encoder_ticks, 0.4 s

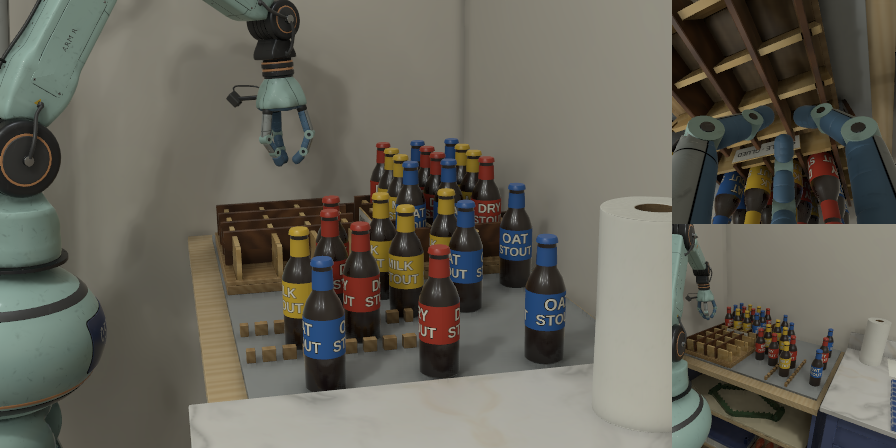R joints -31 22 95 -7 58 -5, 448 242 190, 5 -5 -100, 77 64 0, 21, tips 0 -19 147, 16 9 146, -16 9 146. Torso joints 317. Base. Camera 225 -1505 511, 17 95 -25, 98 -18 -3
1699,2296,3132,1964,2712,1991,21,0,-19,147,16,9,146,-16,9,146,317,0,0,2048

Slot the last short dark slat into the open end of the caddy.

1700,2386,3006,1963,2755,2426,21,0,-18,147,16,10,147,-16,9,146,317,0,0,2048
